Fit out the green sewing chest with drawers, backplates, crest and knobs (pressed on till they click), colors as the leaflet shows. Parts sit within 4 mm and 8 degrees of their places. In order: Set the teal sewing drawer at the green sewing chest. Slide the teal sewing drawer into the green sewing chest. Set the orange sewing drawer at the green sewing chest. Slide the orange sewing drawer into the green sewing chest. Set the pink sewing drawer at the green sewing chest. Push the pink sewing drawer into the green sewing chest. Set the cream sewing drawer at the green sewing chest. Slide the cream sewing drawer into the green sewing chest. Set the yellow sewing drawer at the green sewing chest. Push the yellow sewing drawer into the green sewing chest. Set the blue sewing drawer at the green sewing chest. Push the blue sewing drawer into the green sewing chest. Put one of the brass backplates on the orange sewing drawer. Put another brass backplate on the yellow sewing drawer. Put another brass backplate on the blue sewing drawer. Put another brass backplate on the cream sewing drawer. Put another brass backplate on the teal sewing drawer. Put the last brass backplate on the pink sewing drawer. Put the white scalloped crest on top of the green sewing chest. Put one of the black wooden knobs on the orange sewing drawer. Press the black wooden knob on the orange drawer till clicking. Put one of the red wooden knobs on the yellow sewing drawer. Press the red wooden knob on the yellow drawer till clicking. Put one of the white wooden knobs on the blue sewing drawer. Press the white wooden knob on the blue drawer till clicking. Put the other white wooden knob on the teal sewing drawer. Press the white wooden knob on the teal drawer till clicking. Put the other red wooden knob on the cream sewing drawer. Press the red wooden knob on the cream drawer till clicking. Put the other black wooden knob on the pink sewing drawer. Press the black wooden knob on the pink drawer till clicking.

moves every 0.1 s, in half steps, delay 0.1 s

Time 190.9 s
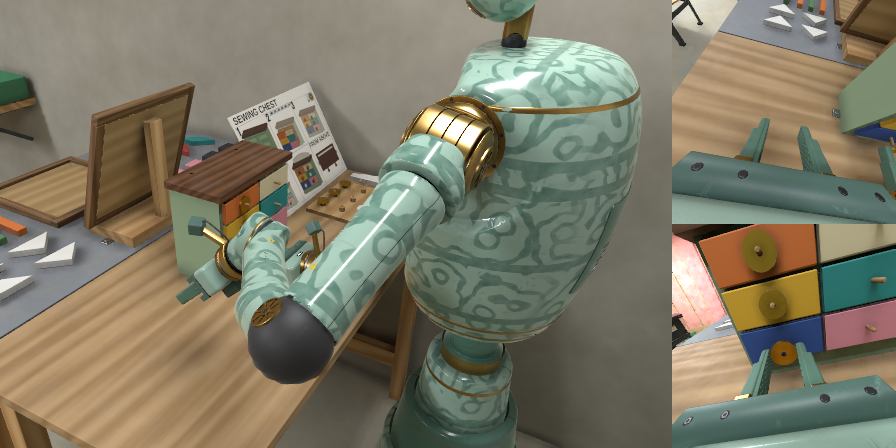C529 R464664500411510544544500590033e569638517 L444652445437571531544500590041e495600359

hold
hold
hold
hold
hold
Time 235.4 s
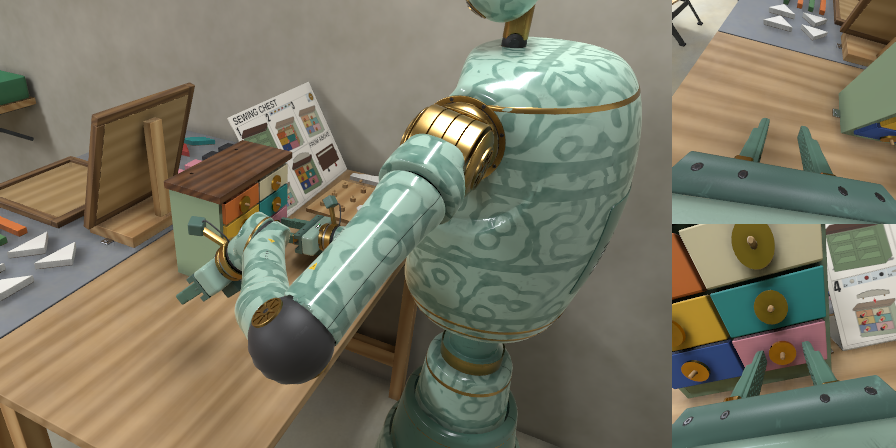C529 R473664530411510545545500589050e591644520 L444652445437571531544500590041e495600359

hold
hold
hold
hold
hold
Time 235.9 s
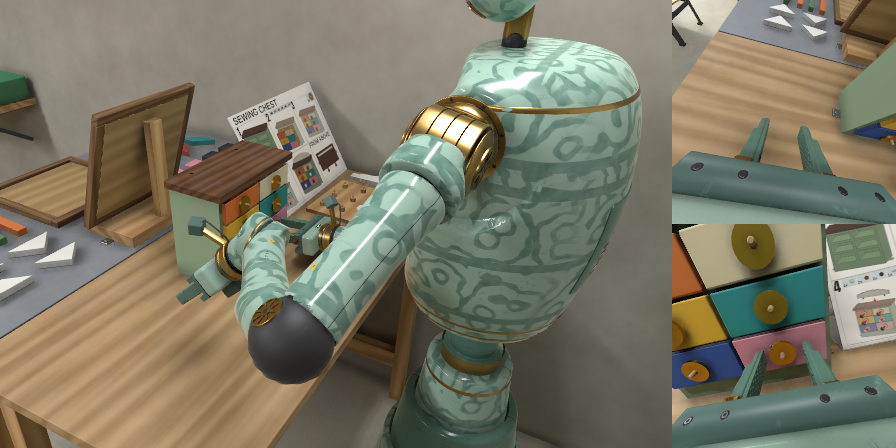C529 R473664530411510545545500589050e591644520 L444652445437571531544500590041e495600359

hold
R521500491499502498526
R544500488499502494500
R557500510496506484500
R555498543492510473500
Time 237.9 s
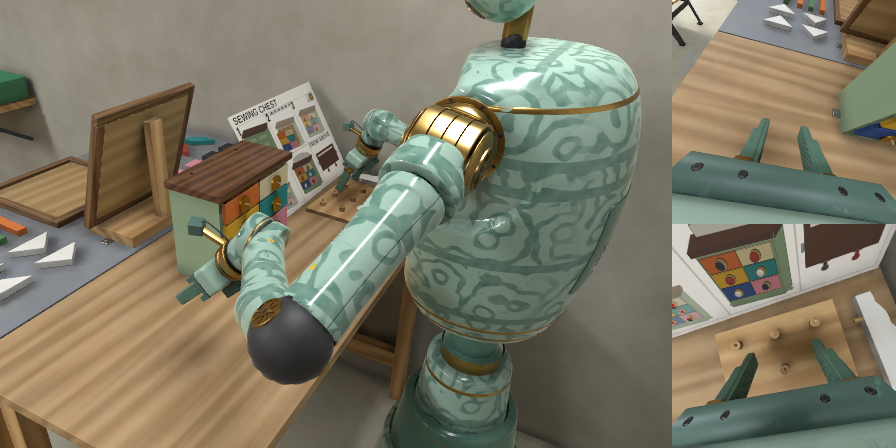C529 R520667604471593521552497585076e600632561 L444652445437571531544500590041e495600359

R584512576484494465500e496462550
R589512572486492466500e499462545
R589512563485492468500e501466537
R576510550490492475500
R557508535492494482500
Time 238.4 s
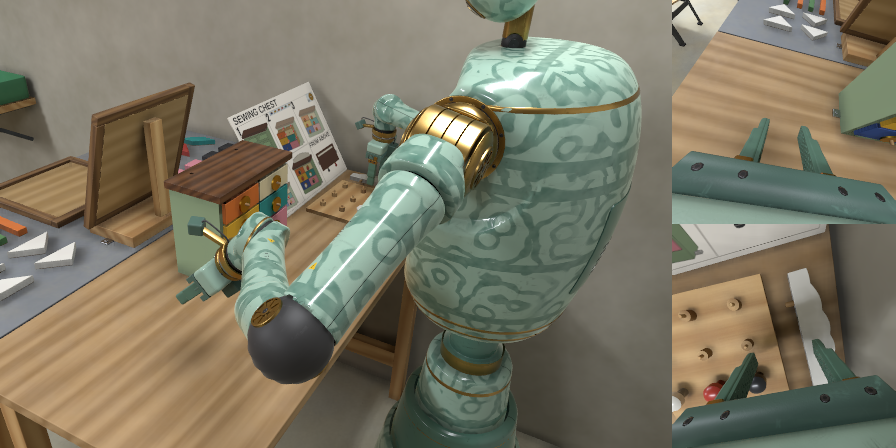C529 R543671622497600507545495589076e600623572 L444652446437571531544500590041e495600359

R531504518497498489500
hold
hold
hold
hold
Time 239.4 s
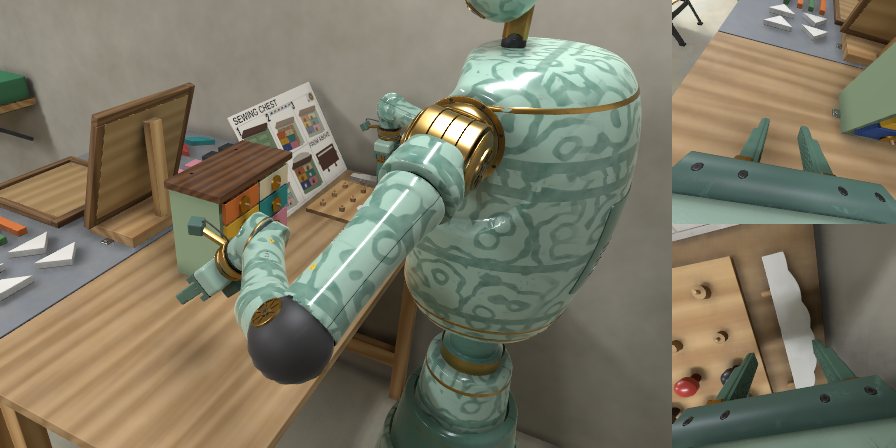C529 R546671624502600506543494590076e600621574 L444652445437571531544500590041e495600359

hold
hold
hold
hold
hold
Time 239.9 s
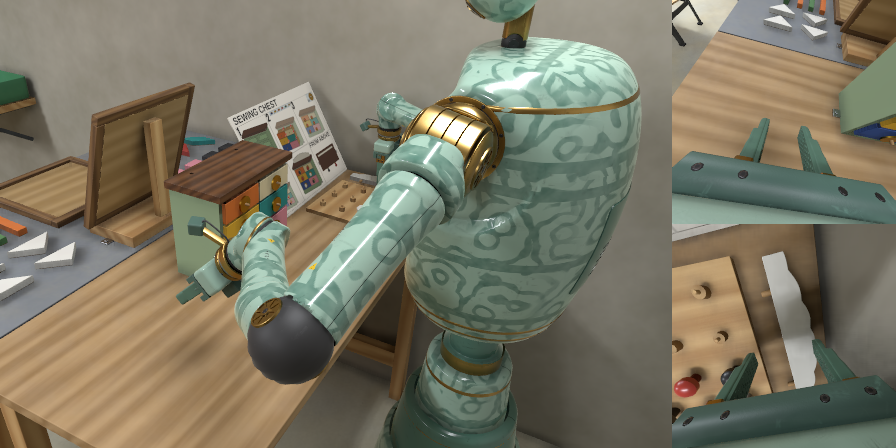C529 R546671624502600506544494590076e600621574 L444652445437571531544500590041e495600359

hold
R510506511
R518516521500498500500
R516524518
R508528510
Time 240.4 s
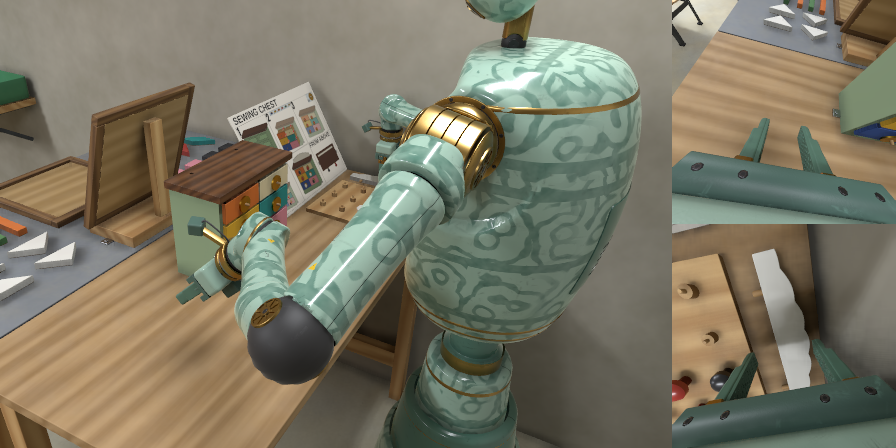C529 R549675627502600505543494590076e601621574 L444652446437571531544500590041e495600359

R501528502
R500526500
R500518500
hold
R500502498500500500460
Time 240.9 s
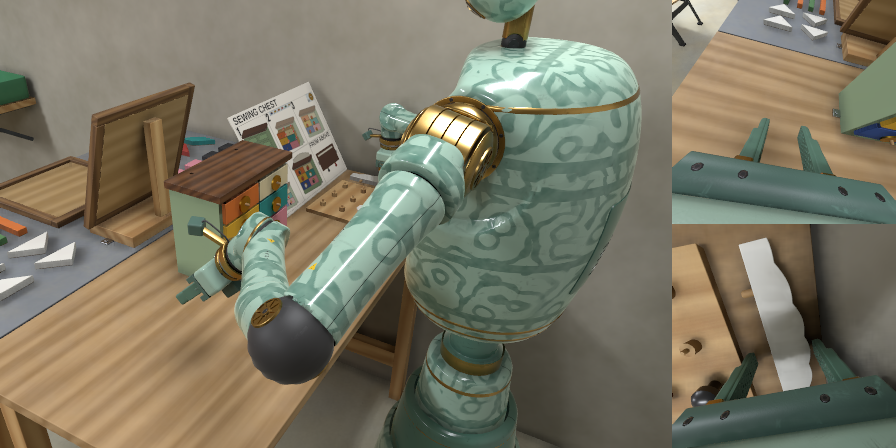C529 R549680627502600505543494590076e600621574 L444652445437571531544500590041e495600359

R502502499500500498460
R502500500500500498460
R502500500502500500490
R502500500502500500490
R500500500500500500490
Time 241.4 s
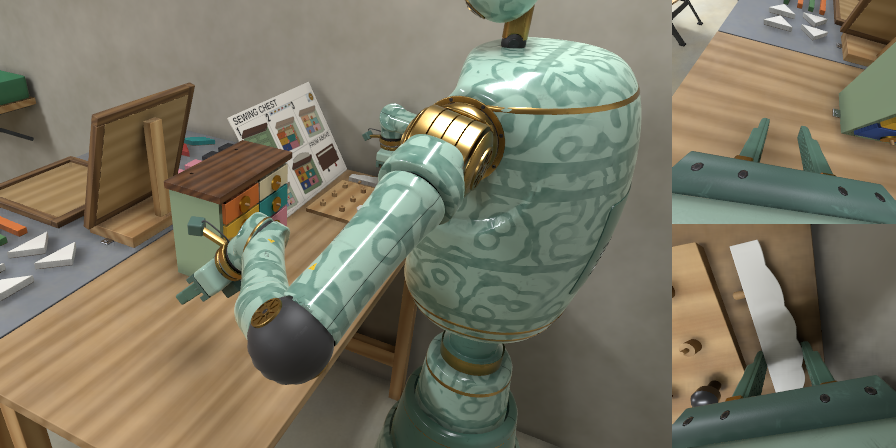C529 R549680627502600506543494590047e600622574 L444652445437571531544500590041e495600359

hold
hold
hold
hold
R499472496504504499500
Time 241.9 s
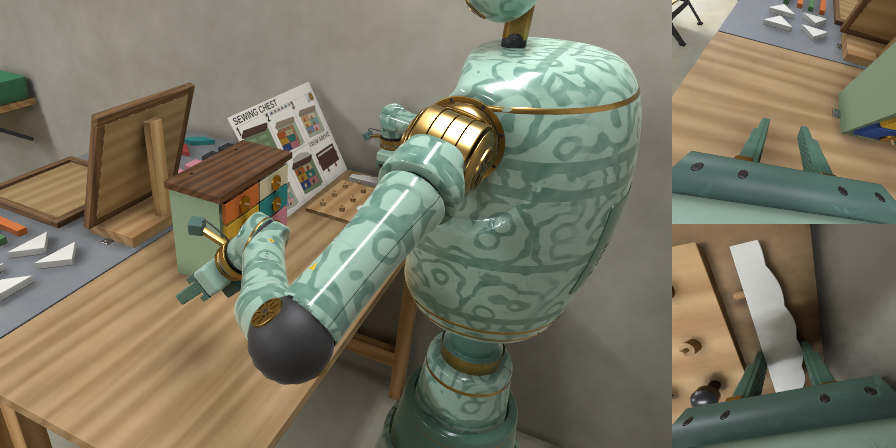C529 R549680627502600506543494590047e600622574 L444652445437571531544500590041e495600359

R495442488508508502500
R485424468509518504500e519508490
R477424443509526506500e513516482 L502498499502500500500
R468438420506534508500e506522477 L511500505509498498500
R461456406502538509500e498524475 L524498512518498494500
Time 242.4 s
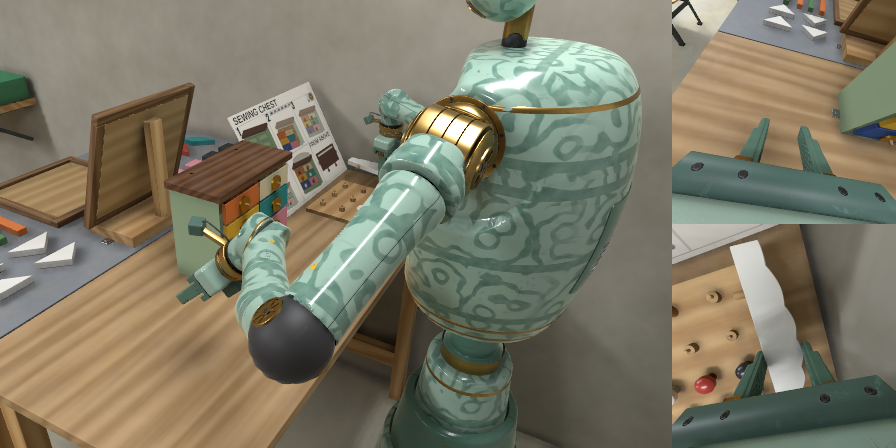C529 R544663616499599514559490580047e604625570 L445652446437570533544497590041e495600359

R459472399498538510500e490522475 L535496515527496490500
R458482395494538509500e486518480 L542494514535494490500
R460488395492538508500e492502498 L546494513537494491500
R456490392492538506500e494488515 L549494512538496489500
R458492393492538506500e487484518 L549494510538496489500
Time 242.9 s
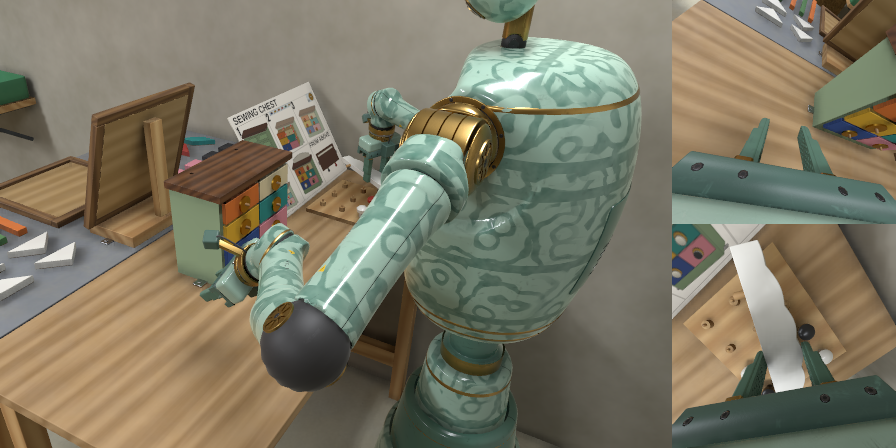C529 R533658589496599511583498555047e602627568 L456651450441563550538467586041e500597353

R459496391490538506500 L550494508537494491500
R459496391488538505500e468494504 L548494506535494490500
R459496391488538505500e459492506 L548492506535494490500
R459496391491538504500e451496498 L550492508538494489500
R459494391491538502500e444502486 L549492510538494489500
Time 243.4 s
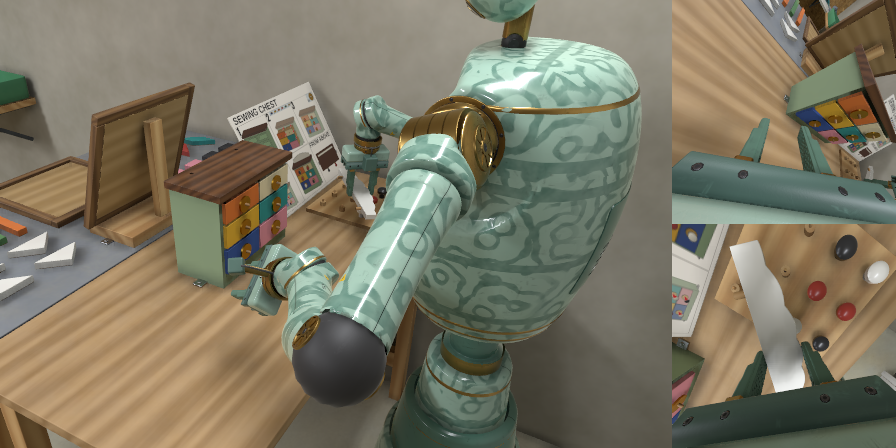C529 R522658560494600505597505523047e593625569 L469649452444549566528436572041e510598348

R459492389489536501500e437494489 L549492510537494491500
R461492391489536501500e434488492 L547492511537492491500
R460492393492538500500e430490483 L546492515537492491500
R458490393492538498500e423492471 L546490522537494491500
R461484391492538498500e420490464 L545490526537494491500
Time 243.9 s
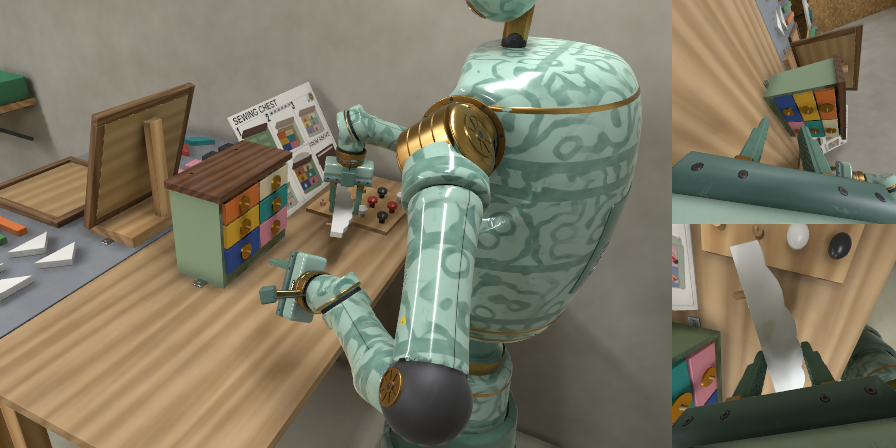C529 R511656532495600500599505488047e575623564 L481647456443530576516413547041e536610348

R462482394493538496500e421486460 L542490531537494491500
R462478396495538495500e418478457 L542492539538494489500
R463472398496536493500e415468452 L540492547536494488500
R465466399498536491500e414458450 L538492557536494488500
R468462406499534489500e418452449 L535490560535494490500
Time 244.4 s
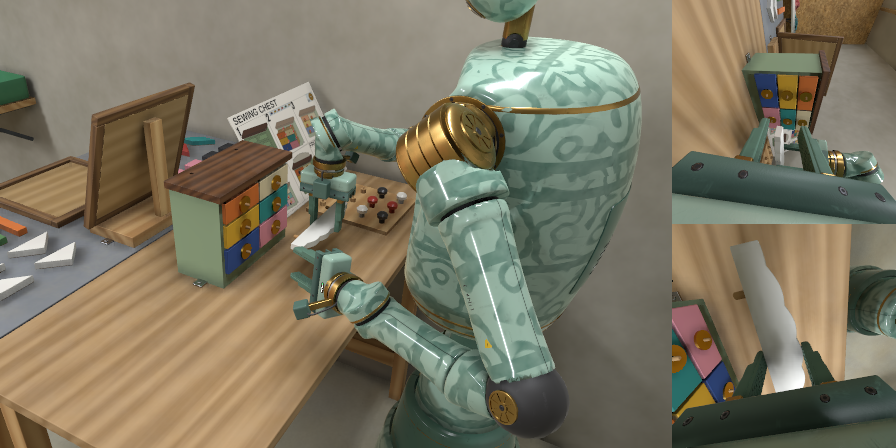C529 R501650504500600497590499455047e552616552 L492645466440510579505401516041e570624368

R474464423500530492500e433454455 L528492554529494493500
R481472444499522494500 L519494542522496495500
R491484469 L511496523513498497500
R498494491500504500500
R500498500
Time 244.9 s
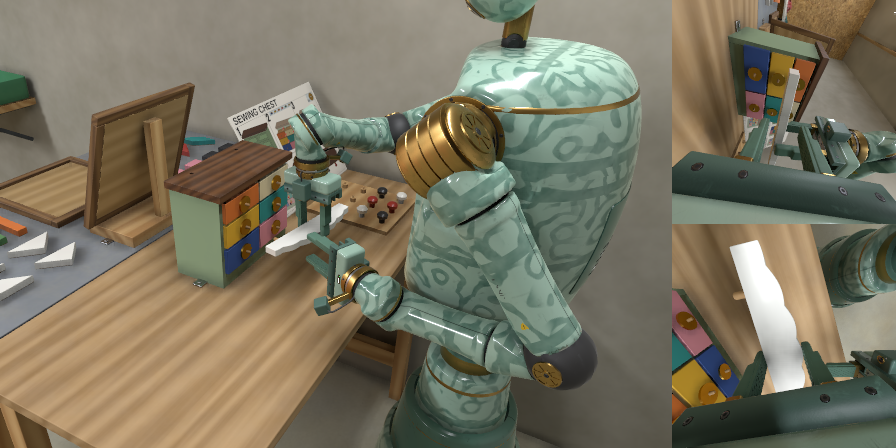C529 R497644492505600497581494441047e541608545 L496644475437499577500400500041e584627387

R500498500500500500500 L500500500
R500500500
hold
hold
hold
hold
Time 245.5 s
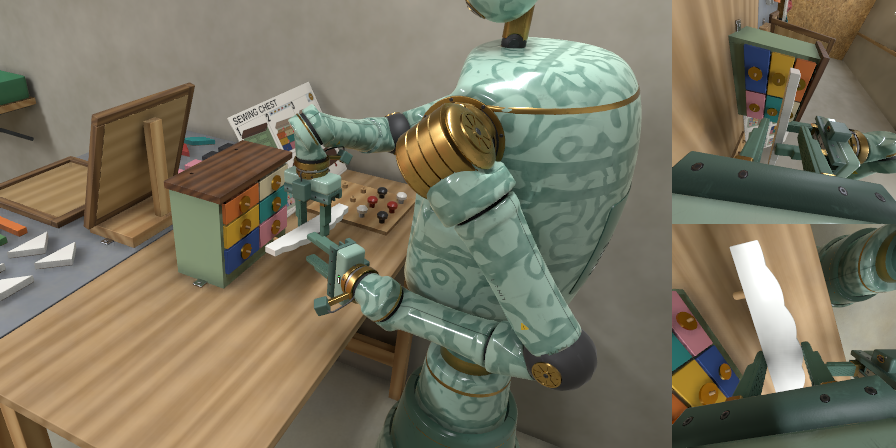C529 R497644492505600497581494441047e541608545 L496644475437500578500400500041e583627386

R500498500
L500500502
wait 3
L490498516499502496500
L480496532498504493500
L475498535498504493500
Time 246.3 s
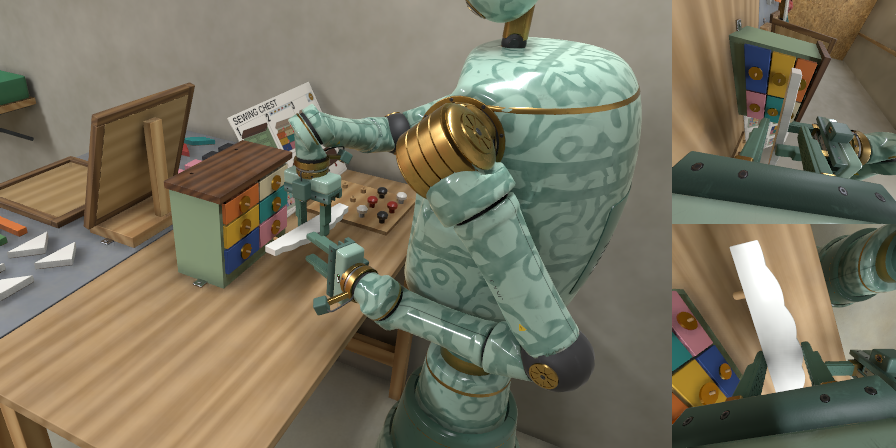C529 R497644492504600497581494441047e541608545 L495644478438501578498400500041e576630383

L476500531
L478500530
L481500528
L488500516
L497500505
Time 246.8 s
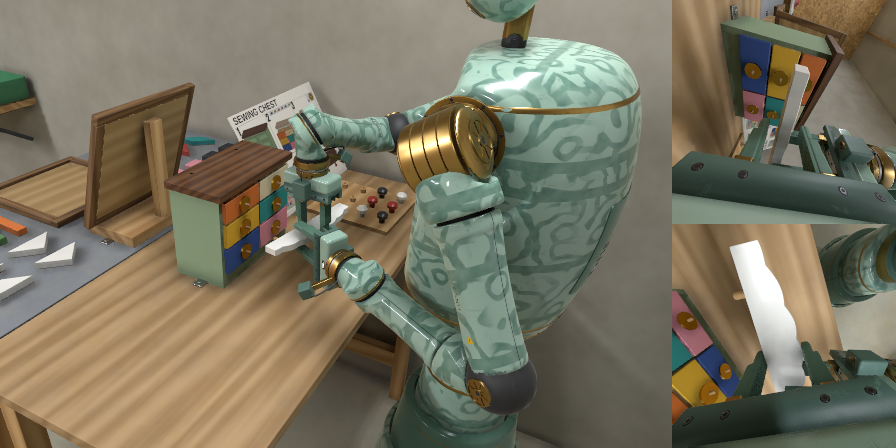C529 R497644492505600497581494441047e541608545 L488644486439503579496400501041e562636383

hold
hold
L500500500498500500460
hold
hold
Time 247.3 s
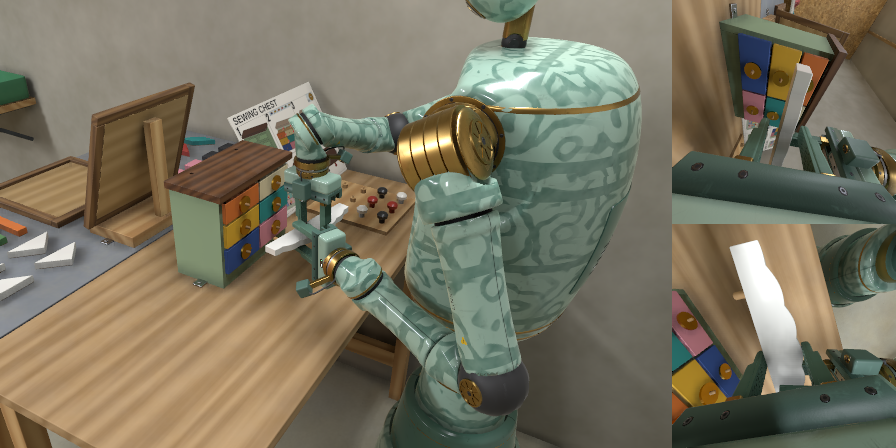C529 R496644492505600497581494441047e541608545 L488644486439504579496400502020e561636382

hold
hold
hold
R500500500500500500522
L500500500500500500500
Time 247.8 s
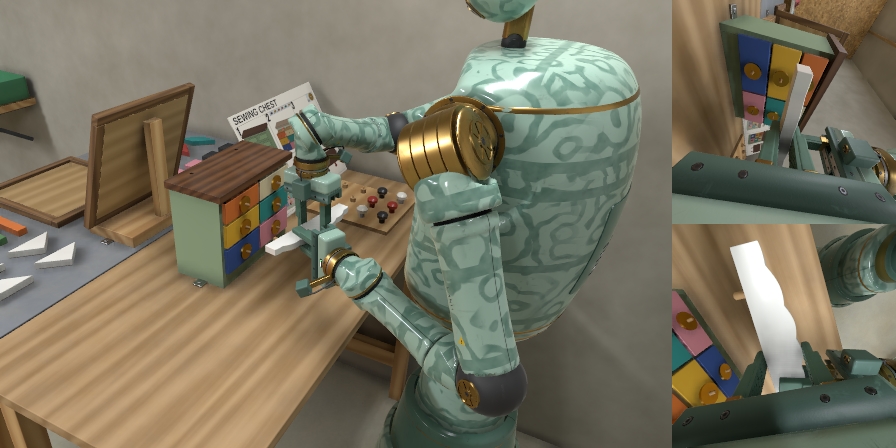C529 R496644492505600496581494441059e541608545 L488644486439504579496400502013e561636383

hold
hold
R500486500
R500464500
R507452514500496502476
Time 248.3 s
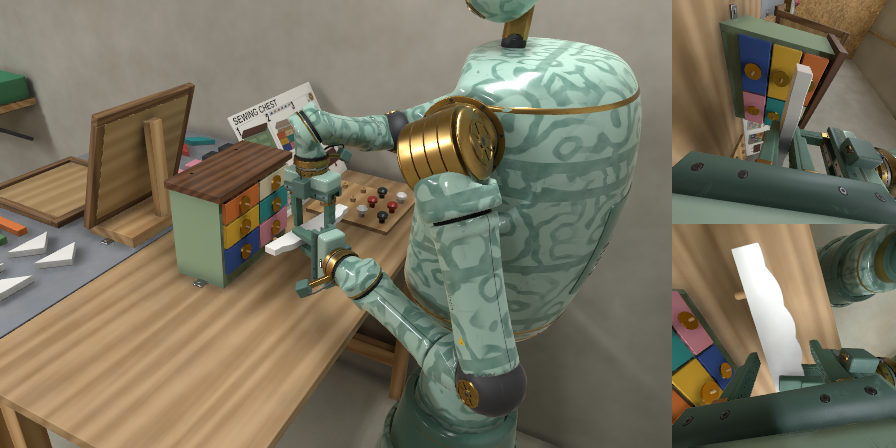C529 R496641492505600497581494441069e540605546 L488644486439504579496400502013e561636383

R522456534499490504500
R542470556499484506500e527476573 L494492501503502497500
R558488572499478506500e552494583 L482482500505508489500
R565502580499474506500e569512579 L462468495505512479500
R566510582501474504500e581522573 L441450488505514472500
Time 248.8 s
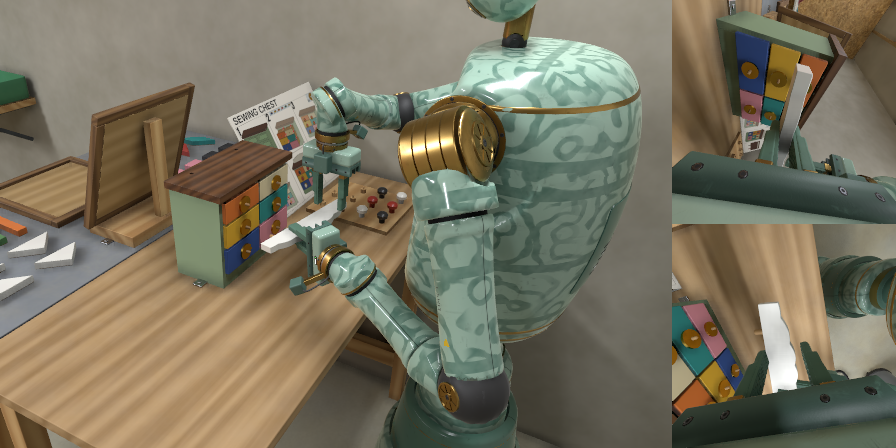C529 R508635507499600496589499455045e550602564 L484640486443506582488401499013e545635376

R566514582501474502500e587524565 L430438483501512469500
R570518585501474502500e597526559 L425424479502506467500
R570520585500474502500e605526551 L427424480498502467500
R570520583500472500500e609524541 L426424482492498467500
R569522581502472500500e614522532 L429430487485496468500
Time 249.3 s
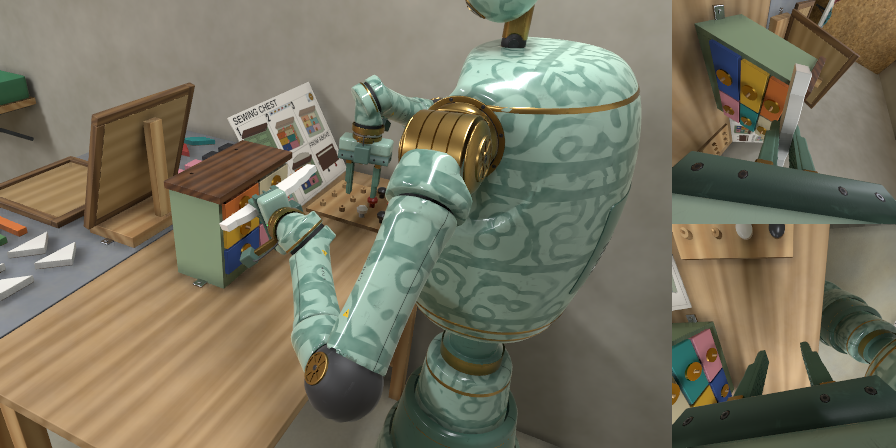C529 R525639528496600495598502478045e576609578 L465622481451524584461408504013e503615364

R568524583502472500500e620520523 L432436493481494469500
R568526583502474500500e620516513 L438448501479494468500
R568528583500474500500e618510504 L446456509477494468500
R568528583500472498500e616504498 L452464519477494470500
R566530582500470498500e608500489 L456470528477496470500
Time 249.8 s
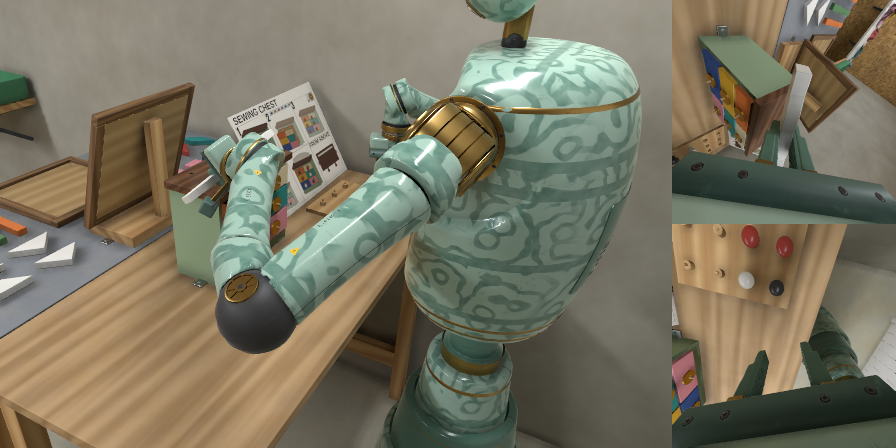C529 R543645549497600494600503503045e607613581 L448610482458553574436425517013e481598372

R568532583501470496500e603496484 L460478536477498470500
R567536580501472496500e592494479 L465486541474498471500
R567536580501470494500e578496476 L470490546474498471500
R563538577500470492500e562500474 L473496549474498471500
R557536570500474492500e545504476 L474502555474500471500
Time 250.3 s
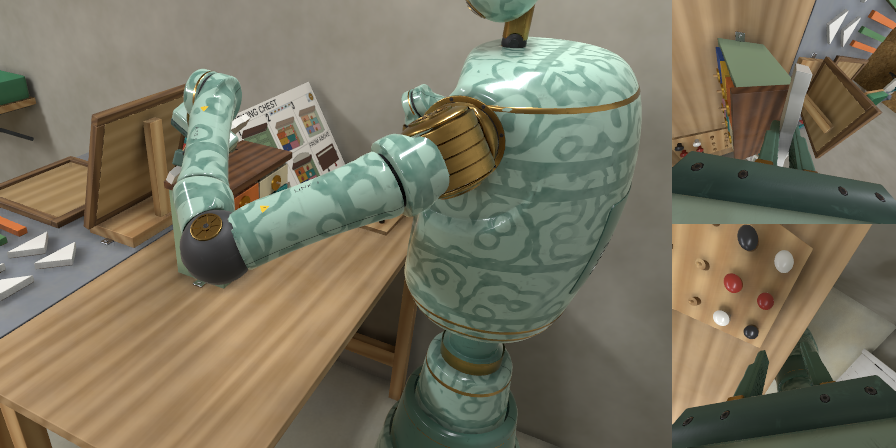C529 R560654570502600493595500530045e630612575 L439607494475578558419451531013e468591397

R544532554499478494500 L477506560474500473500
R529522534499486496500 L478510563474500473500
R515508516501494496500 L480512565476502473500
L484514564475502475500
L484516564477502478500
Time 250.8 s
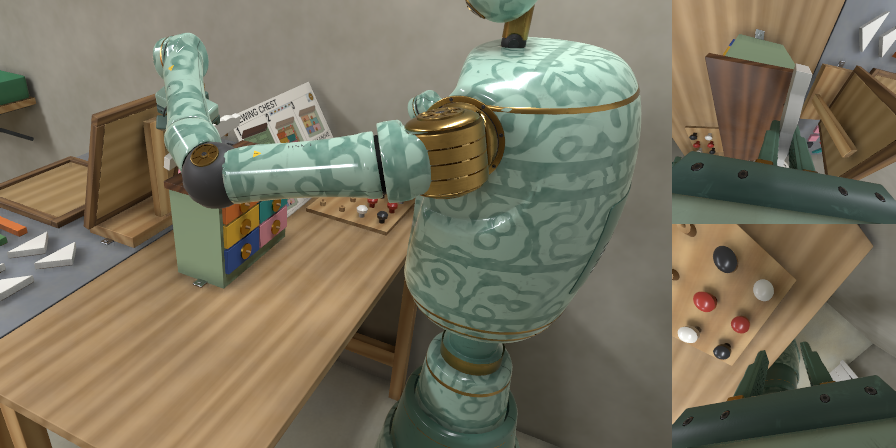C529 R566658578507600494591497540045e634613573 L433610511498593537411482541013e464580428

L488516559480502481500
L490512547483502486500
L494510533488502491500
R500500498 L496506517493500494500
L499504504
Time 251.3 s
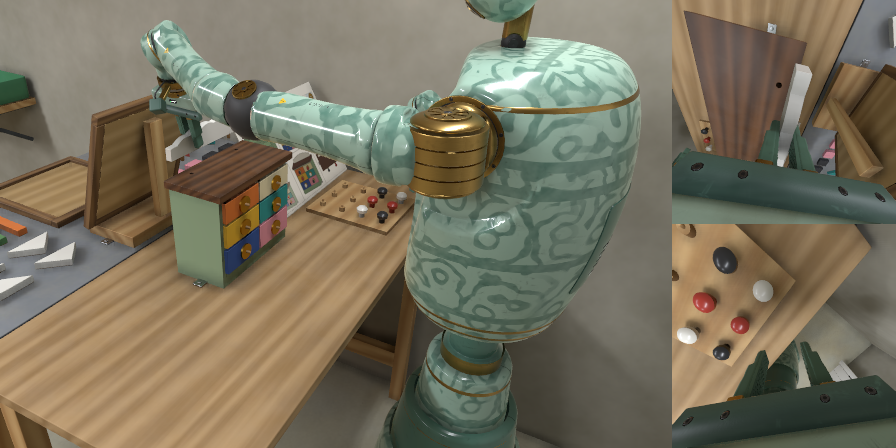C529 R566659579507600494591496540045e634613573 L431613522512597523410500544013e475567457

hold
hold
hold
hold
hold
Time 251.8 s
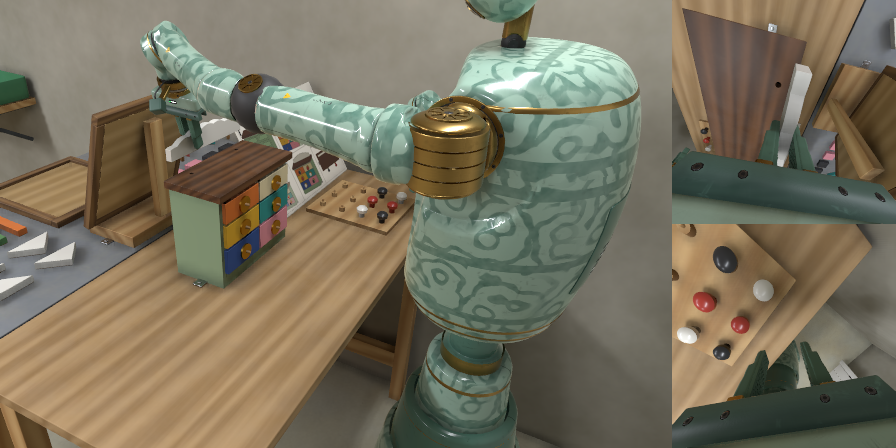C529 R566659578507600494591496540045e634613573 L431613522511597523410500544013e475568457

hold
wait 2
L514512495
L528524488
L524524485
L515514491
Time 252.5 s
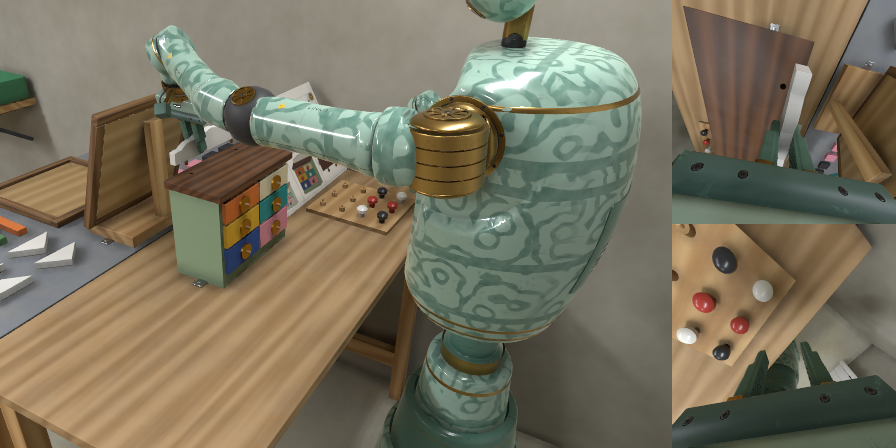C529 R566659578507600494592496540045e634613573 L435616520511597523410499544013e471575449

L509508498
L504508499
L500508498
L499508498
L500508500
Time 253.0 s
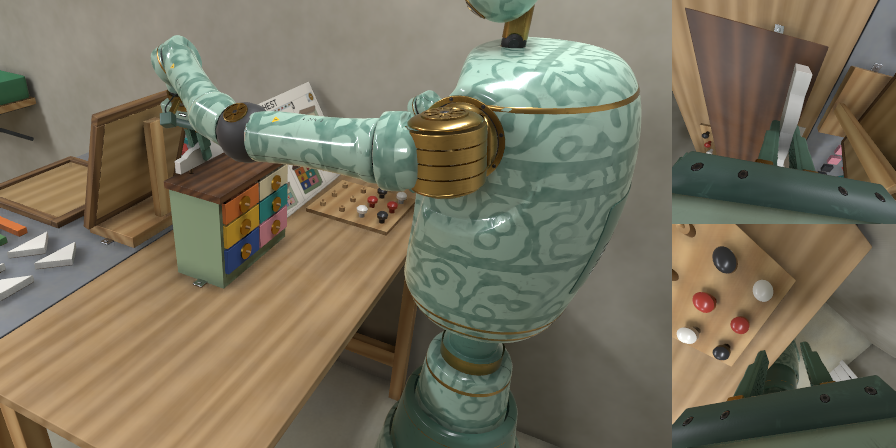C529 R566659578507600494591496540045e634613573 L436619520512596524410500544013e471577448

L500510500
L500506500500500500500
hold
hold
L500504498
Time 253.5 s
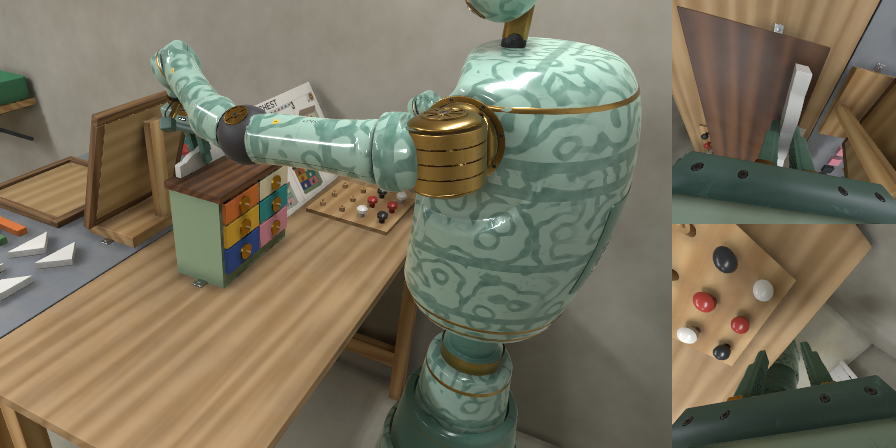C529 R566659578507600494591496540045e634613573 L436621520512596523410500544013e471577449

L500508498
L500508500
L500506500
hold
L500506500500500500522
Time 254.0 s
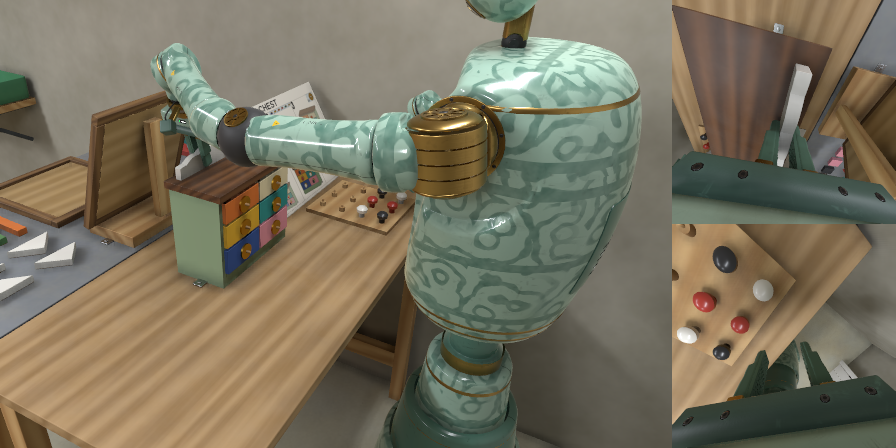C529 R566659578507600494591496540045e634613573 L436622520512596524410500544013e471578448

hold
hold
hold
hold
hold
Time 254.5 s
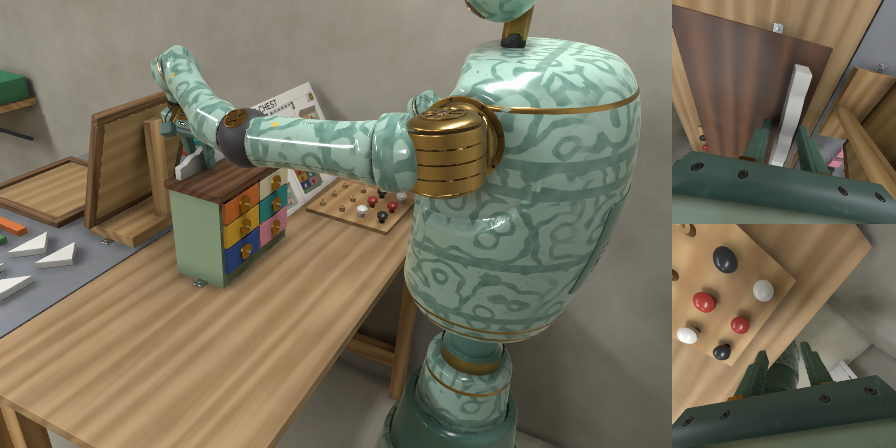C529 R566659578507600494591496540045e634613573 L436623520512596524410500544035e471579448

hold
L500480498
L500458498
L500440498
L502434500
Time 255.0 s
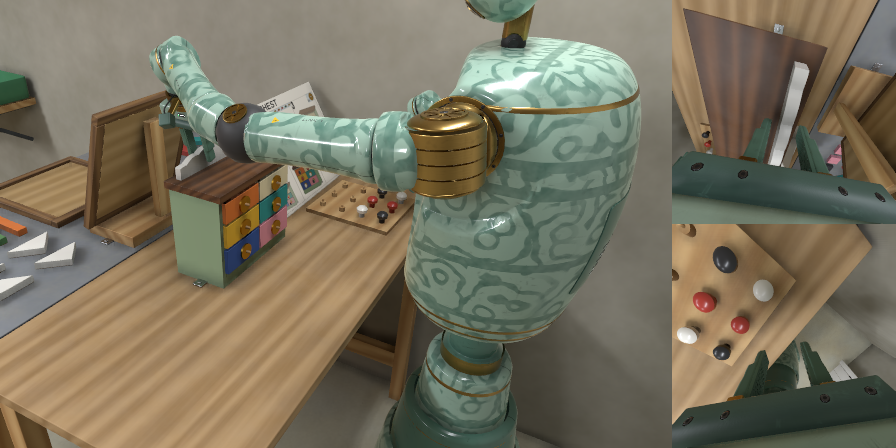C529 R566659578507600494591496540045e634613573 L436615520512596524410500544035e471575449

L502442500
L502456500
L500478498
L500492498
hold
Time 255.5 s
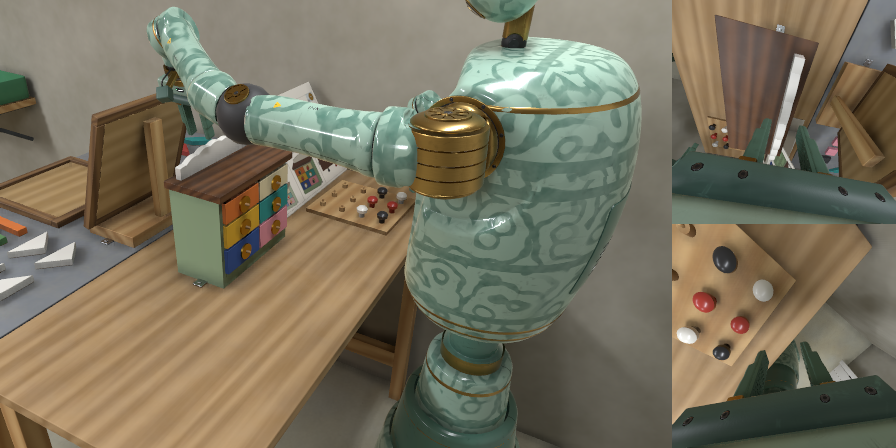C529 R566659578507600494591496540045e634613573 L436606520512596524410500544035e471570450

hold
R480504489500490502500 L490492475
R458512477500480502500 L478484447
R437516464498470501500 L469486416500498500500
R424518457498464501500e419544492 L467496399500498500500
R420522456498462501500e416546483 L473516392
